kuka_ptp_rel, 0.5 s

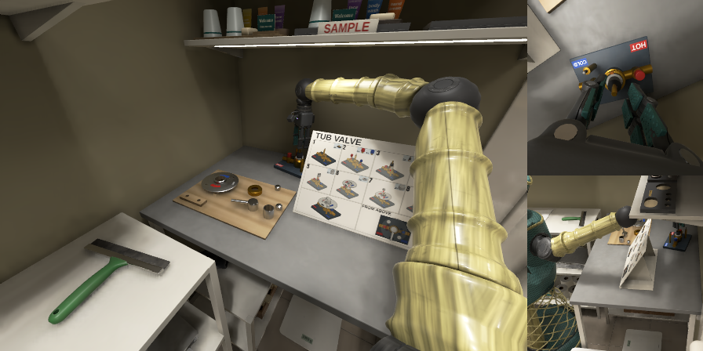R joints 137 51 31 68 122 84 -76, 804 -643 140, 0 0 -100, 97 -24 0, 38. Torso joints 463. Base. Head -30 31. Camera 128 -47 495, 74 -43 -52, -51 -86 0

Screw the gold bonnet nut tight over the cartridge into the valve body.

PTP_REL {A1 3.48, A2 -0.45, A3 1.17, A4 4.39, A5 -0.43, A6 2.08, A7 -7.80}
SET_torso({t1 -1.0})
